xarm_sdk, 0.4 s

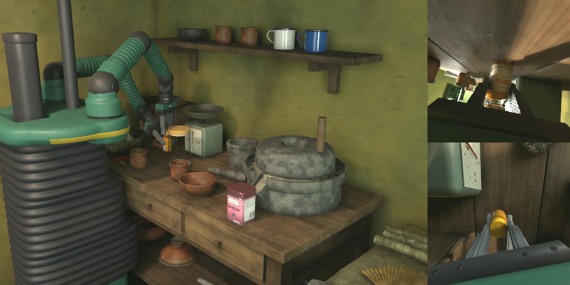R 531 62 882, 0 0 -100, -97 -24 0, 38. L 531 57 830, -4 -90 -44, 100 -5 0, 41. Base. Camera -730 -1642 1471, 65 70 -29, 74 -68 0
right.set_servo_cartesian([531.1, 62.4, 881.7, 179.7, 0.0, -75.9])
right.set_gripper_position(292)
left.set_servo_cartesian([530.7, 56.6, 830.4, -179.8, 64.1, 87.4])
left.set_gripper_position(320)
base.move(0.0, 0.0, 0.0)

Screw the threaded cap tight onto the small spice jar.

right.set_servo_cartesian([532.1, 61.0, 881.1, 179.8, 0.0, -79.5])
right.set_gripper_position(462)
left.set_servo_cartesian([530.5, 56.4, 830.8, -179.8, 64.1, 87.9])
left.set_gripper_position(243)
base.move(-0.1, 0.0, 0.0)
